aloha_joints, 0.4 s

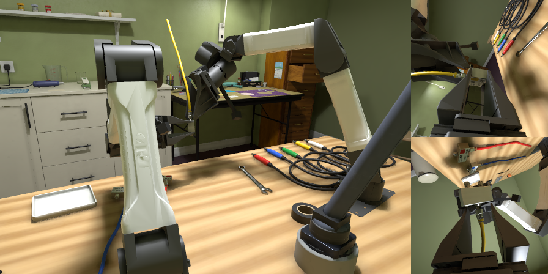R joints 23 26 73 52 35 -42, 428 -9 179, -7 86 -50, -98 5 21, 39. L joints 16 31 118 -56 13 98, 401 20 156, -5 -100 -1, -19 2 -98, 27. Camera -194 421 363, 76 -58 -31, -60 -80 2
[0.276, 0.539, 2.056, -0.970, 0.230, 1.711, 0.36, 0.406, 0.452, 1.267, 0.914, 0.611, -0.729, 0.52]

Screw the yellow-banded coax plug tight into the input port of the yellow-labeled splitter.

[0.276, 0.539, 2.056, -0.970, 0.230, 1.711, 0.23, 0.405, 0.453, 1.258, 0.916, 0.608, -0.731, 0.35]
